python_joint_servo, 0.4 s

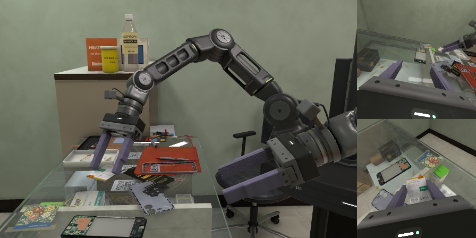R joints 71 25 54 96 -15 30 -41, 619 -413 69, 63 19 -75, 29 -96 0, 60. L joints -33 21 -19 120 110 26 39, 581 -69 127, 58 -70 -42, -77 -64 0, 85. Torso joints 566. Camera 1002 197 367, -71 -66 -24, -68 73 0
right.servo_j([1.240, 0.432, 0.942, 1.684, -0.254, 0.526, -0.708])
right.gripper.move(0.060)
left.servo_j([-0.573, 0.373, -0.332, 2.091, 1.919, 0.460, 0.689])
left.gripper.move(0.085)
torso.move(0.566)

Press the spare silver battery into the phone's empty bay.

right.servo_j([0.662, 0.296, 0.448, 1.817, -0.768, 0.320, 0.279])
right.gripper.move(0.057)
left.servo_j([-0.574, 0.372, -0.331, 2.091, 1.918, 0.458, 0.691])
